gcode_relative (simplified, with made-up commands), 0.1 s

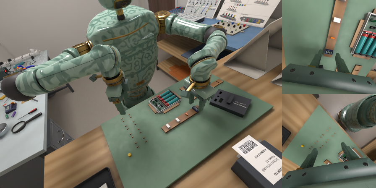R 427 -189 143, 0 -1 -100, -84 54 0, 78. L 557 76 58, 0 -1 -100, -100 1 0, 43. Base. Camera 822 -239 533, -69 23 -68, 48 86 -20

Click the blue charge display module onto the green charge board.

T1 G91 G1 X0.3 Y-7.4 Z3.3 A0.1 B0.2 C8.1 S77.6
